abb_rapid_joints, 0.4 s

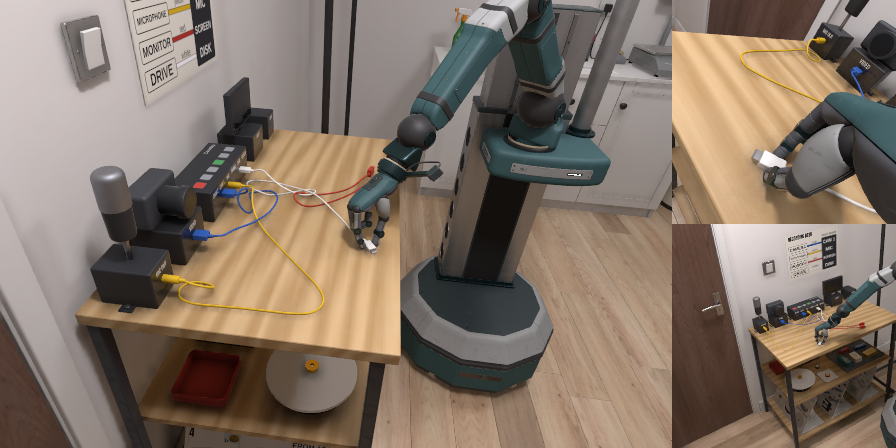R joints 44 34 102 4 23, 527 -415 15, 23 11 -97, 46 -89 1, 4, tips 15 33 124, 16 60 126, 7 44 64. Torso joints 480. Base. Camera 1243 -419 525, -83 -7 -55, -12 99 5
MoveAbsJ [44.1,34.4,102.0,3.8,23.1], vmax, fine, tool0;
g_MoveTo 4.1;
Set_thumb [14.6,33.0,124.1];
Set_index [15.6,60.2,126.0];
Set_middle [6.7,44.1,64.3];
Set_torso [480.1];
Set_base [0.0,0.0,0.0];

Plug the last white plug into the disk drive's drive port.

MoveAbsJ [44.9,33.7,109.9,-10.9,44.8], vmax, fine, tool0;
g_MoveTo 0.0;
Set_thumb [16.6,38.0,123.1];
Set_index [16.6,53.8,123.8];
Set_middle [6.7,44.1,65.3];
